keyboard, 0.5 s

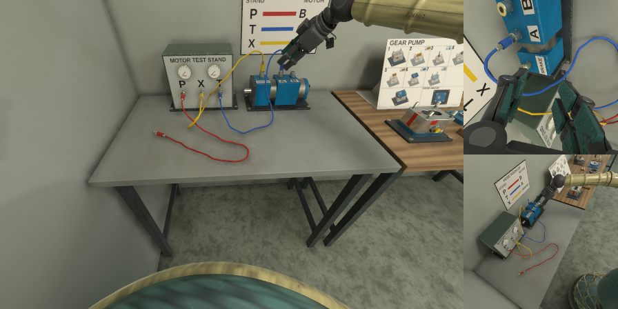R 207 224 749, -44 74 50, -39 35 -85, 47. Camera 1322, 0 70 72, 100 0 0

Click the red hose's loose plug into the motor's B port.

> a74 f9 s93 i24 q26 l13 z3
